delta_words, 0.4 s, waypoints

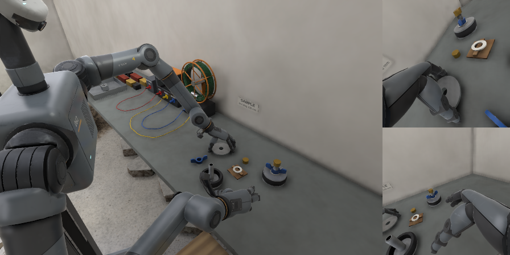R 111 606 479, 1 67 74, 100 0 -2, 96, tips 17 -13 121, 29 106 123, 6 107 124, -13 40 66. L 107 731 845, 3 100 0, -100 3 0, 96, tips 17 11 122, 29 -105 124, 6 -107 124, -18 -106 121. Base. Camera 1595, -3 57 82, 100 6 0

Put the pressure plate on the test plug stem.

R right 1 up 1 tipaway 0t500500501i500500500m500500501r500500500 L left 1 down 3 tipleft 1 close 24t500487501i499508501m500507500r500509500 B500500500
